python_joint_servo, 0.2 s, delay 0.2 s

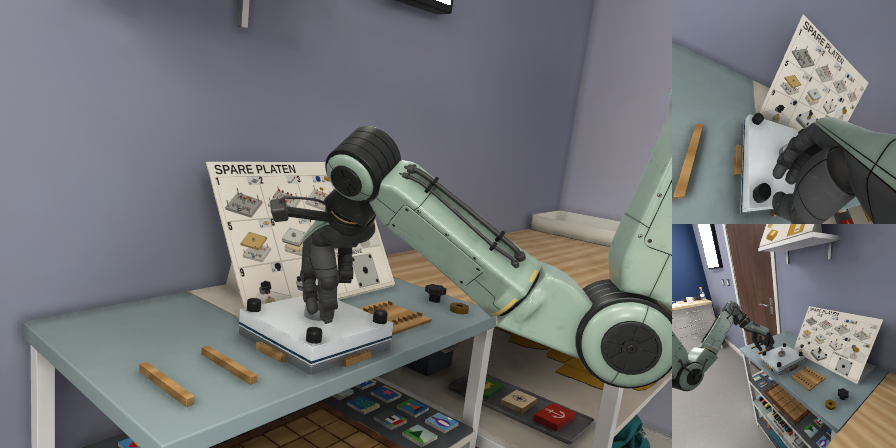R joints -36 5 118 -38 -104 48, 507 164 95, 0 -8 -100, 88 -48 4, 16, tips 15 40 146, 30 72 148, 7 78 149, -14 52 67. Torso joints 674. Base. Camera -93 691 377, 73 -66 -19, -65 -75 9
arm.servo_j([-0.627, 0.092, 2.053, -0.658, -1.806, 0.837])
arm.gripper.move(0.016)
arm.move_thumb(0.015, 0.040, 0.146)
arm.move_index(0.030, 0.072, 0.148)
arm.move_middle(0.007, 0.078, 0.149)
arm.move_ring(-0.014, 0.052, 0.067)
torso.move(0.674)
base.move(0.000, 0.000, 0.000)

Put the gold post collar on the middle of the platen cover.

arm.servo_j([-0.458, 0.014, 2.162, -0.635, -1.794, 0.787])
arm.gripper.move(0.050)
arm.move_thumb(0.019, 0.023, 0.148)
arm.move_index(0.031, 0.089, 0.150)
arm.move_middle(0.008, 0.092, 0.149)
arm.move_ring(-0.013, 0.049, 0.077)
base.move(0.000, 0.000, 0.001)
